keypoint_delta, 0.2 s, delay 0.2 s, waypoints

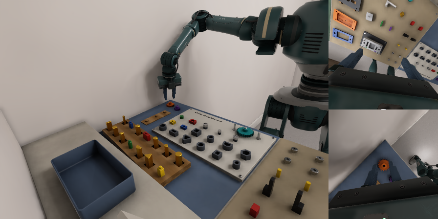R -1 366 887, -4 96 27, 97 -2 23, 32. L 416 149 246, 0 100 0, -83 0 56, 110. Base. Camera 420, -4 44 90, 100 8 0

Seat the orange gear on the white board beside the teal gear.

R500506500499499500499499500 L500500500 B499500500
